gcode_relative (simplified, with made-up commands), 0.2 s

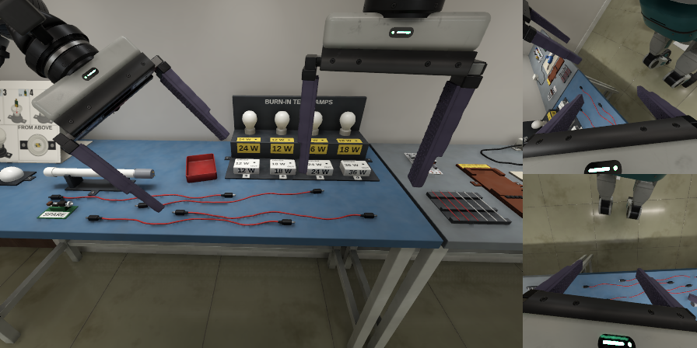R 438 -44 293, 0 0 -100, 0 100 0, 128. L 417 186 278, 7 -67 -74, -80 40 -44, 128. Base. Camera 157 20 454, 82 19 -55, 22 -97 0

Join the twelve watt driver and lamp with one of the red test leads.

T2 G91 G1 X2.0 Y-15.8 Z-23.9 A8.1 B2.9 C-0.8 S128.0
